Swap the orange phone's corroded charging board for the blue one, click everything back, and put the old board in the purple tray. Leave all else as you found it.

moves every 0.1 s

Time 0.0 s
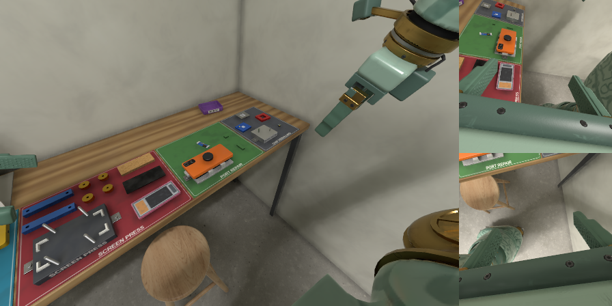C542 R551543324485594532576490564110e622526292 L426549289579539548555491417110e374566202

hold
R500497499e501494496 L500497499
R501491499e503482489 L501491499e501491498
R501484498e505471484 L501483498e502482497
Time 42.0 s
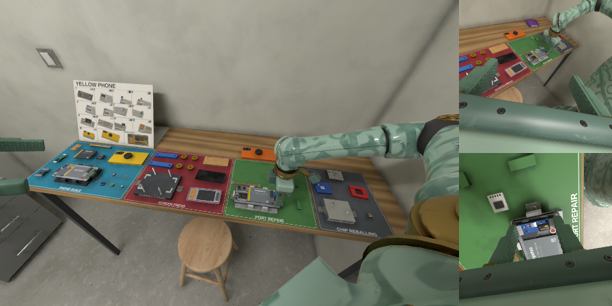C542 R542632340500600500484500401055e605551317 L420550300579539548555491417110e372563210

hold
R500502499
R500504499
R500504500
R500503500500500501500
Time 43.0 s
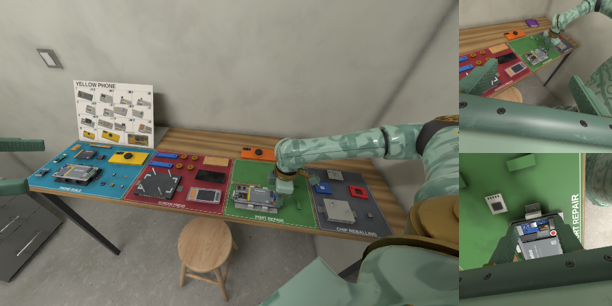C542 R542634340500600501484501401055e604551317 L420550300579539548555491417110e372563211

R500512500
R500514500499500500500
hold
R500513500
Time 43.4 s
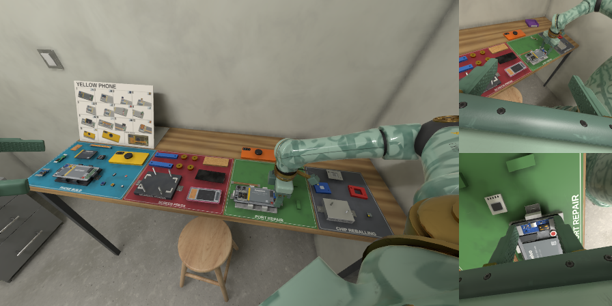C542 R542635341500600501484500401055e604552318 L420550300579539548555491417110e373563211

R500506500
R500500500
R500498500
hold
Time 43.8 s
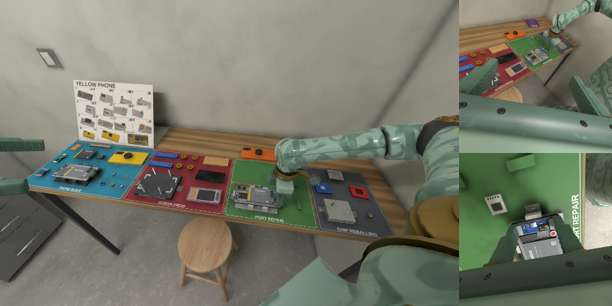C542 R542634340500600500484500401055e605551317 L420550300579539548555491417110e372563210

hold
hold
hold
R500498500500500500510
R500498500500500500508
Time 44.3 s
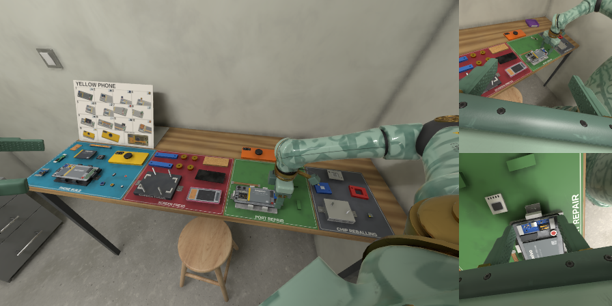C542 R542634340500600500484500401065e605551317 L420550300579539548555491417110e372563210

hold
hold
R501496500
R502489502
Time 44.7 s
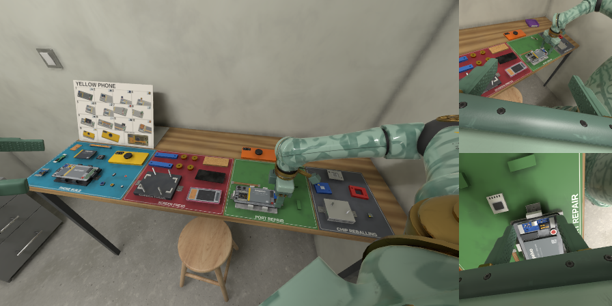C542 R542633340500600500484500401063e605551316 L420550300579539548555491417110e372563210

R507487507
R515493516
R522499522500500500473
R524502523
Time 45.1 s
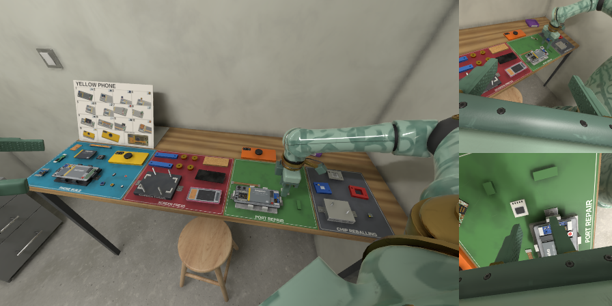C542 R549630348499600500484500401036e607549314 L420550300579539548555491417110e372563210

R519507519
R511514511
R504515504
R501508501
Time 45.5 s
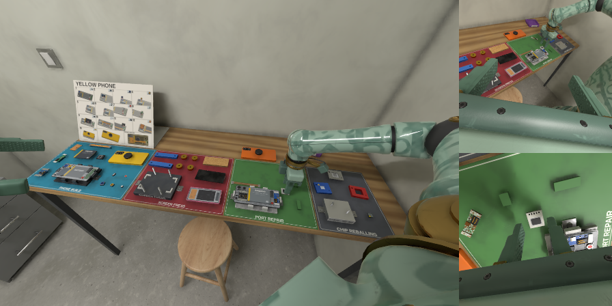C542 R553635352499600500484500401036e607550314 L420550300579539548555491417110e373563210

R500502500
hold
hold
R500504499
R500508499
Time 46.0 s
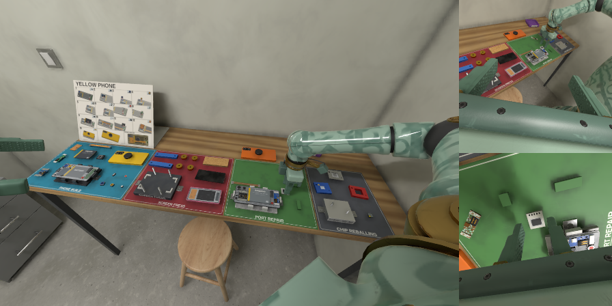C542 R553636352499600500484500401036e607550314 L420550300579539548555491417110e372563210

R499510499
R500509499
R500506500
R500503500
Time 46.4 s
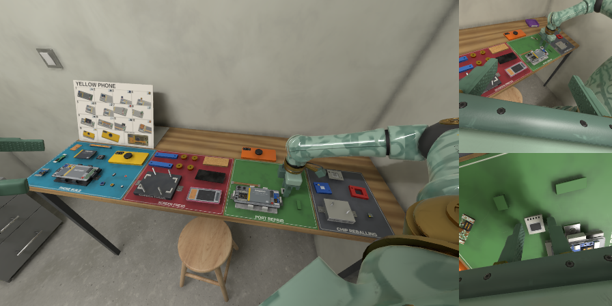C542 R553640352499600500484500401036e606552315 L420550300579539548555491417110e372563210

hold
hold
R500500499500500499464
hold
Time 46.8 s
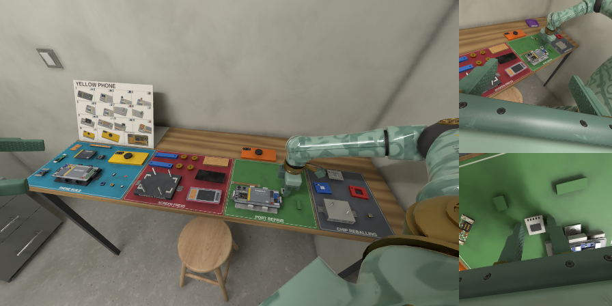C542 R553640352500600500484500401034e606552315 L420550300579539548555491417110e372563210

hold
hold
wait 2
R500487500
R500475500
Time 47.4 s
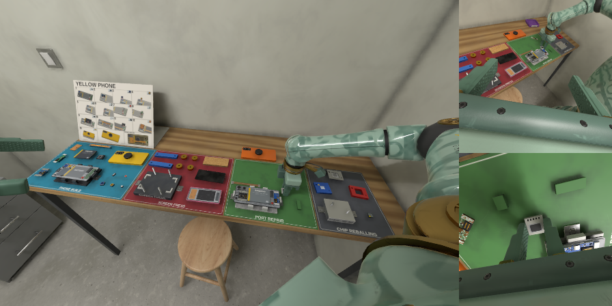C542 R553638352500600500484500401025e606551315 L420550300579539548555491417110e372563210

R499473499
R496479497
R489487493
R482494489e493498507
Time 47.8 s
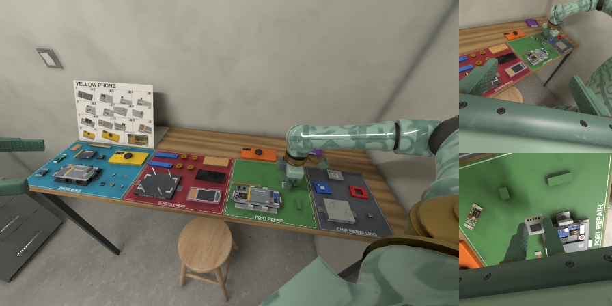C542 R551629350500600500484500401025e608549314 L420550300579539548555491417110e372563210

R477498486
R476500485
R482505488
R489508493
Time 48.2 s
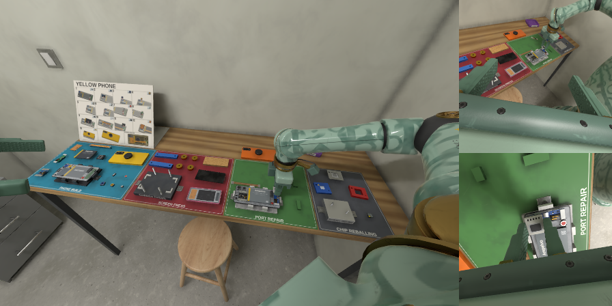C542 R541630345501600500484500401025e603550318 L420550300579539548555491417110e373563210

R496507497
hold
hold
hold
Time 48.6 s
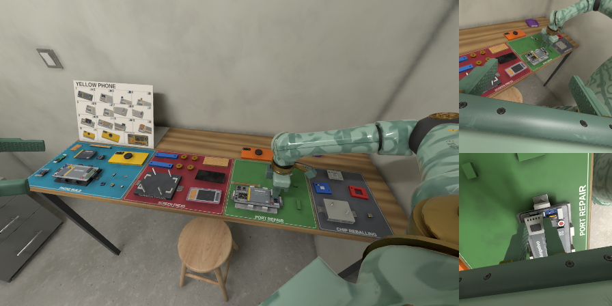C542 R540632344500600500484500401025e602551319 L420550300579539548555491417110e372563210

R500501499
R500502499
R500503499
R500502500
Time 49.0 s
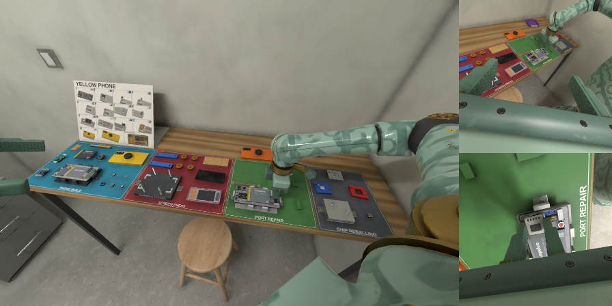C542 R540633344500600500484500401025e602551319 L420550300579539548555491417110e373563210

R500501500500500501500
R500500499500500501510
R501500499500500500506
hold
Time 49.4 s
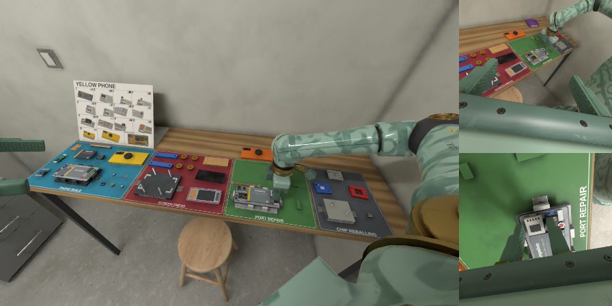C542 R540633344500600500484500401031e602551319 L420550300579539548555491417110e372563210

hold
R500499500
R500495500
R500492500
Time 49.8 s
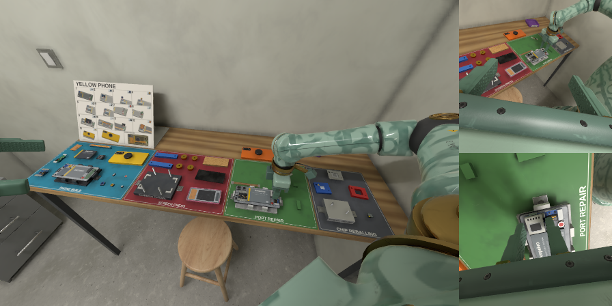C542 R540632344500600500484500401031e603551318 L420550300579539548555491417110e373563210

R500494500
hold
hold
R500500499500500500469
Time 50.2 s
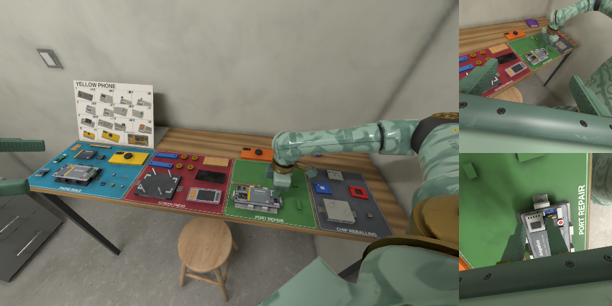C542 R540631344500600500484500401028e603551318 L420550300579539548555491417110e373563210

hold
hold
hold
hold
R500501500
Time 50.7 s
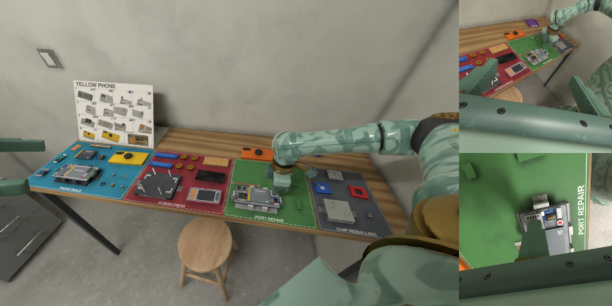C542 R540631344500600500484500401000e603551318 L420550300579539548555491417110e373563210

R500503500
R500504500
R500503500
R500502500
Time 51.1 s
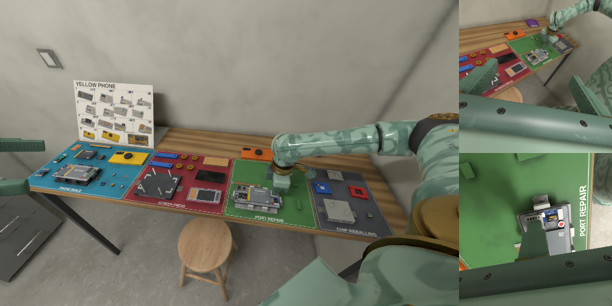C542 R540633344500600500484500401000e602551319 L420550300579539548555491417110e373563210

hold
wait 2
R500505499
R500509499
R501512499
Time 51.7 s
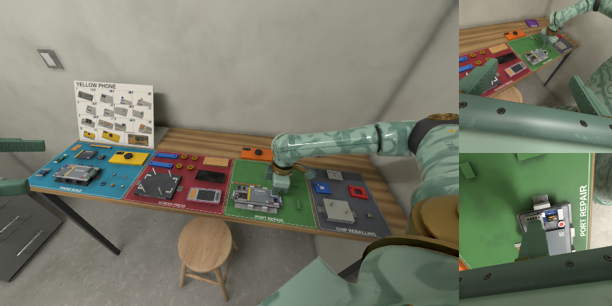C542 R540633345500600501484501401000e602552319 L420550300579539548555491417110e373563211

R501516499
hold
hold
R500508499
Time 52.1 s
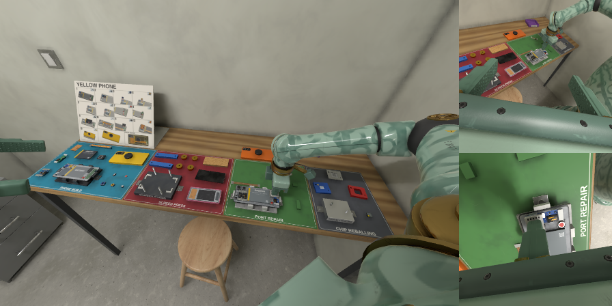C542 R540633345500600501484501401000e602552320 L420550300579539548555491417110e373563211

R500502499
R500501499
hold
hold
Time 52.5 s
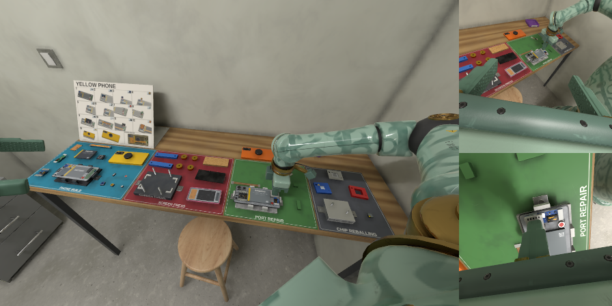C542 R540633344500600500484500401000e602552319 L420550300579539548555491417110e372563211

hold
hold
R499493500
R496487502
R487489506
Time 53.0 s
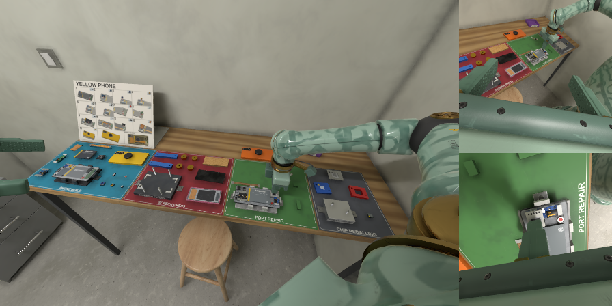C542 R539629345500600500484500401000e602551319 L420550300579539548555491417110e372563210

R477496510500500500524
R468500516
R461500520
R458499521
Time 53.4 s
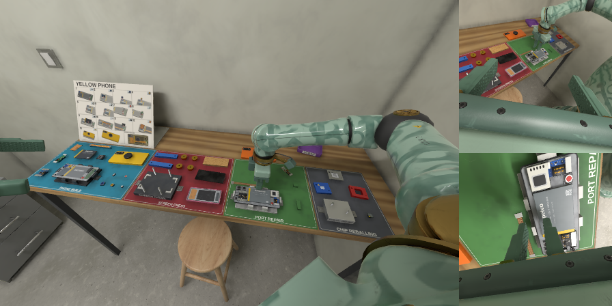C542 R524629352500600500484500401024e591554326 L420550300579539548555491417110e372563210

R457499520e458503520
R458500520
R460500519
R468502515
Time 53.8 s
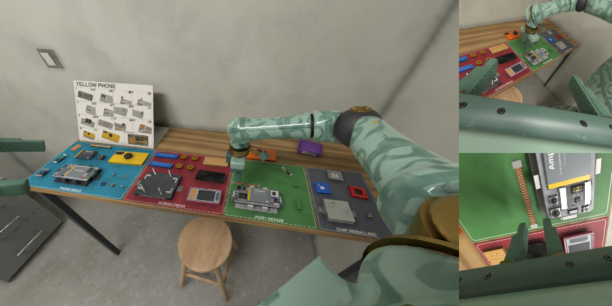C542 R506629361500600499484499401024e572556334 L420550300579539548555491417110e373563210

R479506510
R490514505
R496518502
R499513500
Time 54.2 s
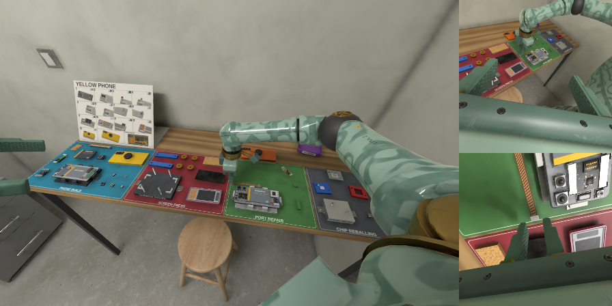C542 R501635363500600499484499401024e565559335 L420550300579539548555491417110e373563210

R500505500
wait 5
R501500499
hold
hold
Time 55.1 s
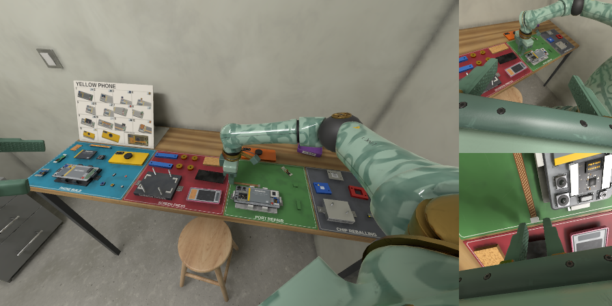C542 R501636363500600500484500401024e565560335 L420550300579539548555491417110e373563210

hold
R500504500
R500508500
R499510500
R499509500
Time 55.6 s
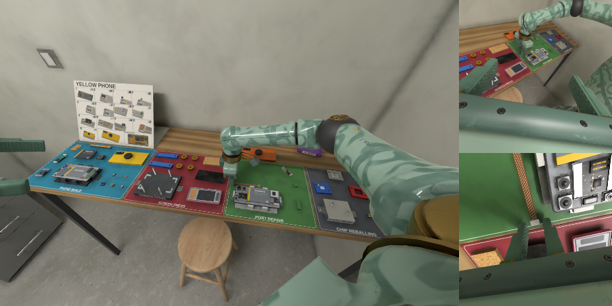C542 R501639363500600500484500401024e564562334 L420550300579539548555491417110e373563210

R499506500
R500503500
R500501500
hold
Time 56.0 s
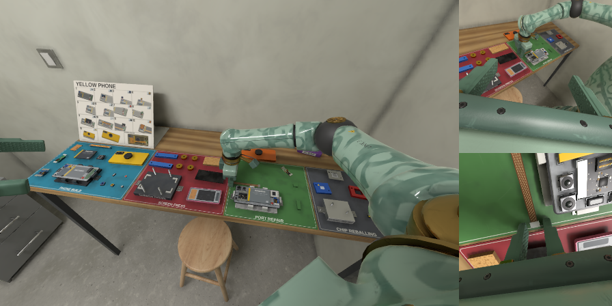C542 R501641363500600500484500401024e563563334 L420550300579539548555491417110e373563210

hold
R500500500500500500476
hold
hold
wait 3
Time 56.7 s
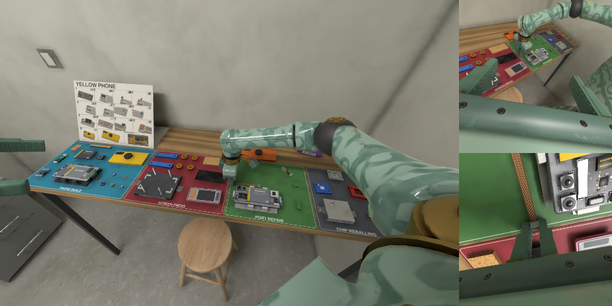C542 R501641363500600500484500401013e563563334 L420550300579539548555491417110e373563210

R501485499
R501471499
R502471496
R505480490
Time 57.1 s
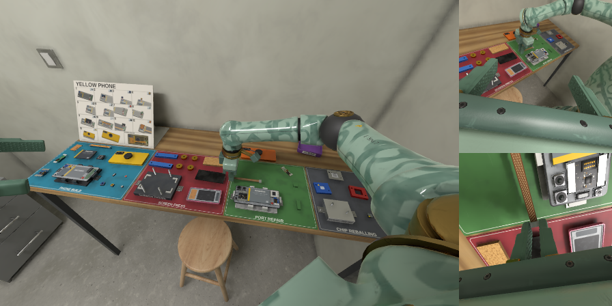C542 R501632362500600500484500401013e566558335 L420550300579539548555491417110e373563210

R511489480
R517496469
R521499462
R522501461
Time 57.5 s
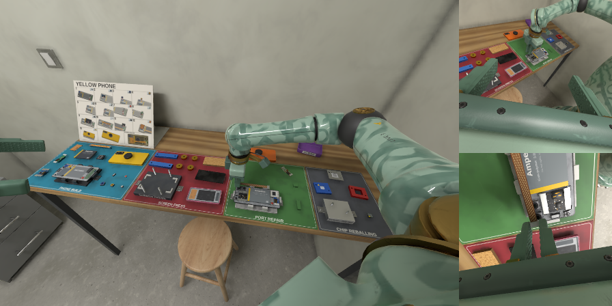C542 R508629350500600500484500401013e576556333 L420550300579539548555491417110e373563210

R516504471
R509507483
R504506492
R501503497
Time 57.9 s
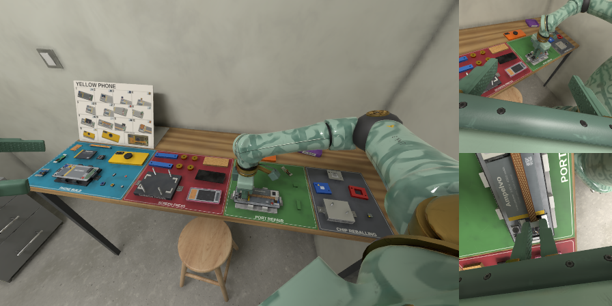C542 R513632342500600500484500401013e581556331 L420550300579539548555491417110e373563210

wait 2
R501500500
hold
R500500500
R500501500
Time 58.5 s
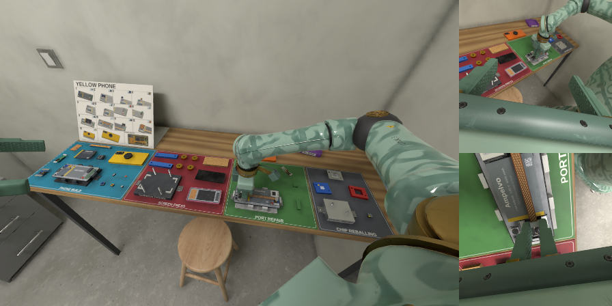C542 R513632342500600500484500401013e581557331 L420550300579539548555491417110e373563210

R499503499
R499503499
R500503499
hold
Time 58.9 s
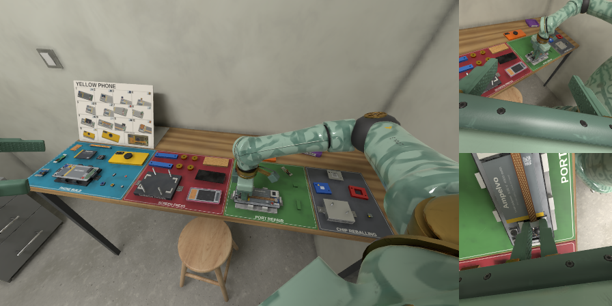C542 R513634342500600500484500401013e581557331 L420550300579539548555491417110e373563210

R500500500500500500510
R500499500500500500508
hold
hold
R501499499
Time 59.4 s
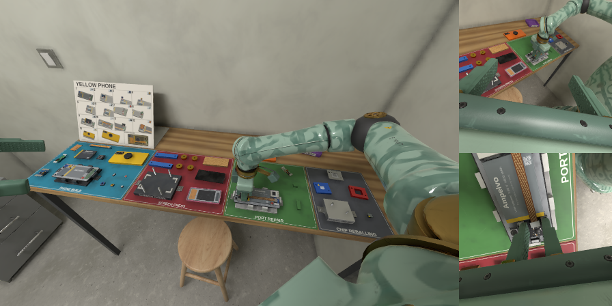C542 R512633342500600500484500401021e581557331 L420550300579539548555491417110e373563210

R501494499
R503489500
R510491499
R517496497
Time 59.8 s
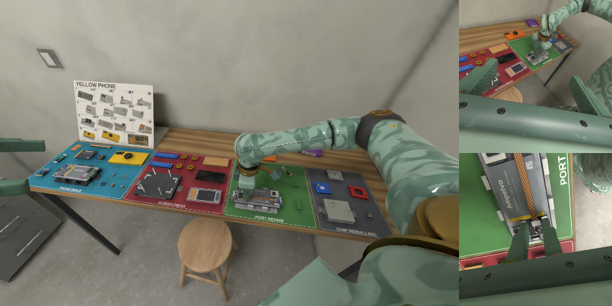C542 R515630341500600500484500401021e583556330 L420550300579539548555491417110e373563210

R525499495
R530502495500500500479
R524504496
R513504498
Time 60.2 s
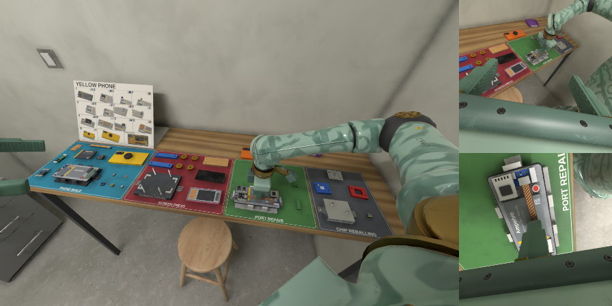C542 R525631340500600500484500401000e593554325 L420550300579539548555491417110e372563210

R505503499
hold
hold
hold
R500501500
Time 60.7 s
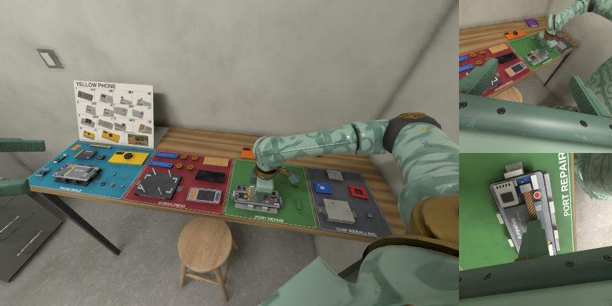C542 R527632340500600500484500401000e594554325 L420550300579539548555491417110e372563210

R500503500
R500503499
R500502499
R500501500
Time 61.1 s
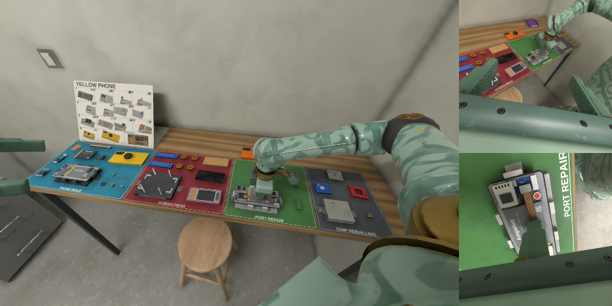C542 R527633340500600500484500401000e593555325 L420550300579539548555491417110e372563210

hold
hold
R500505500
R500508499
R500511499
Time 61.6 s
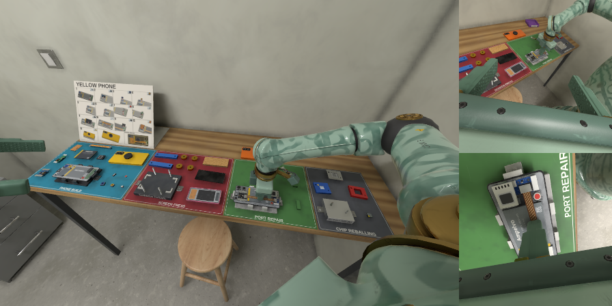C542 R526634340500600501484501401000e593555325 L420550300579539548555491417110e372563211

R500513499
R500514499
R500513499
R500501502500500500510
R500501502500500500505
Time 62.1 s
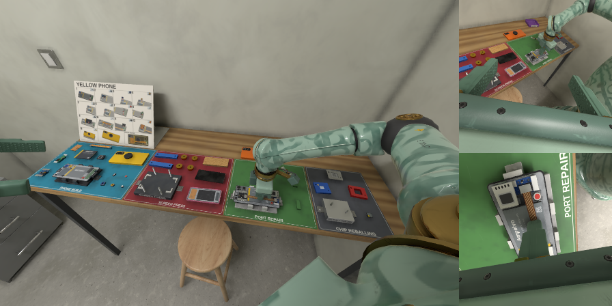C542 R527633340500600501484501401000e593555325 L420550300579539548555491417110e372563211

hold
hold
hold
R500502499
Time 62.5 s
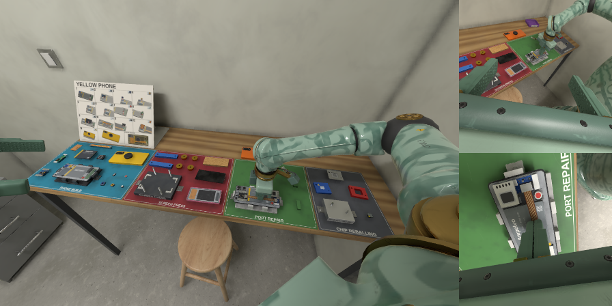C542 R527633340500600501484501401000e593555325 L420550300579539548555491417110e372563211

hold
hold
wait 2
R501494501500499500500
R502487504501497499500
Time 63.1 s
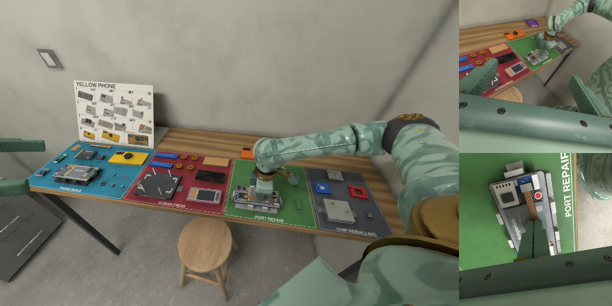C542 R527632340500600501485501401000e594555325 L420550300579539548555491417110e373563210

R502488511503492496500
R503494517505488494540
R504498521506485494540
R505499523506485493539
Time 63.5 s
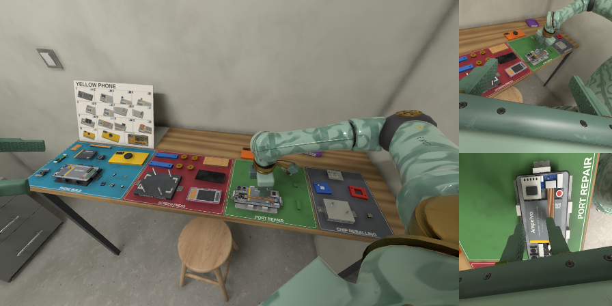C542 R528629347506599508502508400040e592554326 L420550300579539548555491417110e373563210

R504499523506485493500
R504499522507484493500
R504499522507484493500
R503500522506485493500
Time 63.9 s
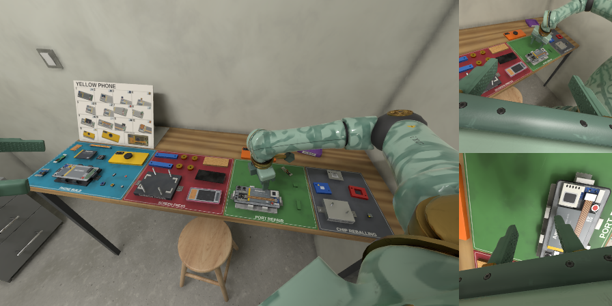C542 R530629357514597520527516405056e589554328 L420550300579539548555491417110e373563210

R503500523506485493500
R504499523507485494500
R504499522507485494500
R503499522506484493500
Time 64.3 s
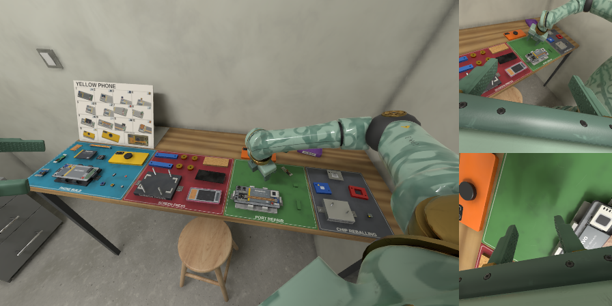C542 R531629367517593533549520415056e587555328 L420550300579539548555491417110e372563210

R503498522506484493500
R503498522507485494500
R503499523507485494500
R502499523507484493500
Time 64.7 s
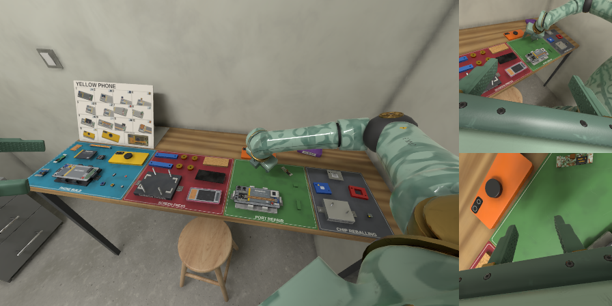C542 R533628377518587545570521432056e587556328 L420550300579539548555491417110e373563210

R502498522506484493500
R502498521506485494500
R503499522507485494500
R503499522507485493500
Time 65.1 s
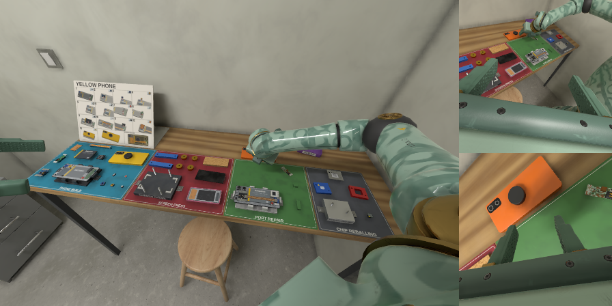C542 R533628387514581557586519452056e587557328 L420550300579539548555491417110e373563210

R502498522506485493500
R501498521506484494500e501497500
R501498521507484494500
R502498521507485494500
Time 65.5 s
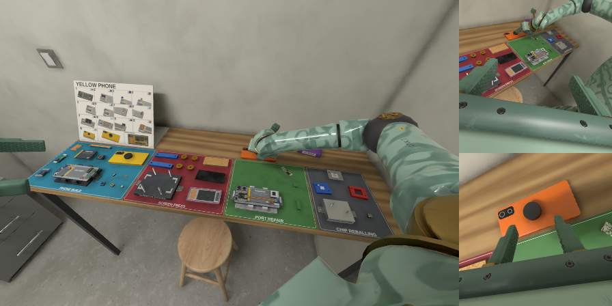C542 R534628397507574567596512476056e587556328 L420550300579539548555491417110e373563210

R501499521506485493500
R501500520506484493500
R500503516506484494500
R500507510506486495500
